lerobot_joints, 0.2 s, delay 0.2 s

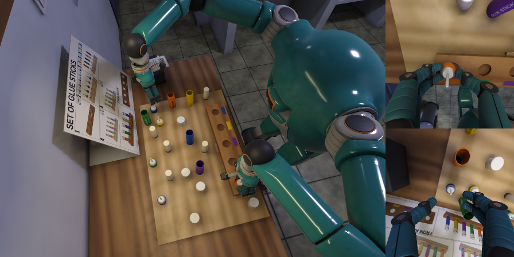R joints 124 56 -88 76 106 -87 -64, 604 -161 111, 0 1 -100, -34 94 1, 49, tips 0 -34 145, 12 32 147, -12 32 147. L joints 111 91 -79 141 -82 81 -16, 356 235 67, 1 0 -100, 0 -100 0, 22, tips 0 18 145, 12 -21 146, -12 -20 146. Torso joints 375. Base. Camera 545 392 780, -9 -48 -87, -98 22 -1
{"right_j1.pos": 124.2, "right_j2.pos": 55.7, "right_j3.pos": -88.2, "right_j4.pos": 76.1, "right_j5.pos": 105.6, "right_j6.pos": -86.8, "right_j7.pos": -63.8, "right_grip.pos": 39, "right_thumb_x.pos": 0.0, "right_thumb_y.pos": -34.1, "right_thumb_z.pos": 145.4, "right_index_x.pos": 11.5, "right_index_y.pos": 32.3, "right_index_z.pos": 146.6, "right_middle_x.pos": -11.5, "right_middle_y.pos": 32.3, "right_middle_z.pos": 146.6, "left_j1.pos": 111.3, "left_j2.pos": 91.3, "left_j3.pos": -78.5, "left_j4.pos": 140.5, "left_j5.pos": -82.1, "left_j6.pos": 80.6, "left_j7.pos": -15.8, "left_grip.pos": 17, "left_thumb_x.pos": 0.0, "left_thumb_y.pos": 18.2, "left_thumb_z.pos": 145.2, "left_index_x.pos": 11.5, "left_index_y.pos": -21.2, "left_index_z.pos": 146.4, "left_middle_x.pos": -11.5, "left_middle_y.pos": -20.5, "left_middle_z.pos": 146.2, "t1.pos": 374.8, "forward.pos": 0.0, "left.pos": 0.0, "turn_left.pos": 0.0}

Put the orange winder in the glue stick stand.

{"right_j1.pos": 124.2, "right_j2.pos": 55.7, "right_j3.pos": -88.2, "right_j4.pos": 76.1, "right_j5.pos": 105.6, "right_j6.pos": -86.8, "right_j7.pos": -63.8, "right_grip.pos": 40, "right_thumb_x.pos": 0.0, "right_thumb_y.pos": -34.3, "right_thumb_z.pos": 145.5, "right_index_x.pos": 11.5, "right_index_y.pos": 32.7, "right_index_z.pos": 146.6, "right_middle_x.pos": -11.5, "right_middle_y.pos": 32.7, "right_middle_z.pos": 146.6, "left_j1.pos": 110.6, "left_j2.pos": 89.5, "left_j3.pos": -78.7, "left_j4.pos": 141.4, "left_j5.pos": -83.2, "left_j6.pos": 80.0, "left_j7.pos": -13.2, "left_grip.pos": 6, "left_thumb_x.pos": 0.0, "left_thumb_y.pos": 9.4, "left_thumb_z.pos": 142.2, "left_index_x.pos": 11.5, "left_index_y.pos": -14.8, "left_index_z.pos": 144.6, "left_middle_x.pos": -11.5, "left_middle_y.pos": -13.5, "left_middle_z.pos": 144.2, "t1.pos": 374.9, "forward.pos": 0.0, "left.pos": 0.0, "turn_left.pos": 0.0}
